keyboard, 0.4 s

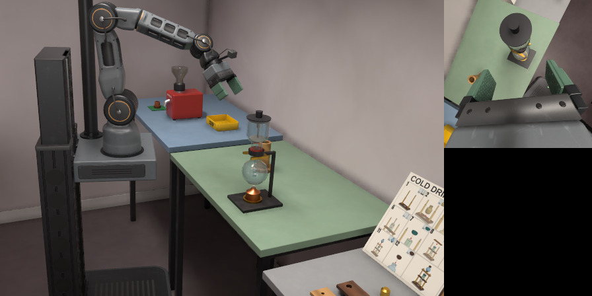R 48 409 1644, 57 75 -34, -52 0 -85, 94. Base. Camera 1578, 2 35 94, 100 -5 0

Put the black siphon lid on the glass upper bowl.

esc
